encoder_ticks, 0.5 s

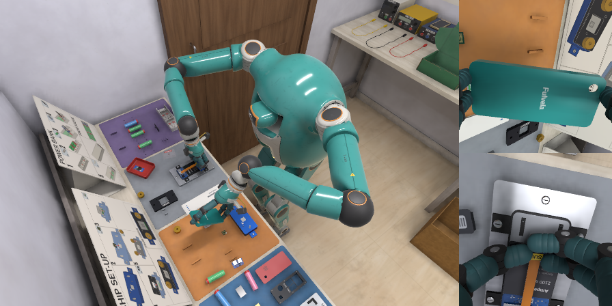R joints 89 46 -77 105 89 -84 -28, 413 -77 24, -8 0 -100, -27 96 3, 1, tips 0 -11 131, 12 2 128, -12 12 132. L joints 86 77 -72 128 -125 69 83, 516 217 129, 61 -4 -79, 79 8 61, 120, tips 0 70 145, 12 -66 147, -12 -68 147. Torso joints 465. Base. Camera 691 628 1008, -33 -54 -78, -85 53 0
3064,2571,1172,3245,3058,1096,1728,1,0,-11,131,12,2,128,-12,12,132,3030,2927,1224,3499,623,2835,2997,120,0,70,145,12,-66,147,-12,-68,147,465,0,0,2048

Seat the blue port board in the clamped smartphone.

3059,2566,1168,3239,3050,1102,1726,0,0,-10,130,12,3,129,-12,7,129,3030,2927,1224,3499,623,2834,2997,104,0,58,148,12,-56,149,-12,-60,149,465,0,0,2048
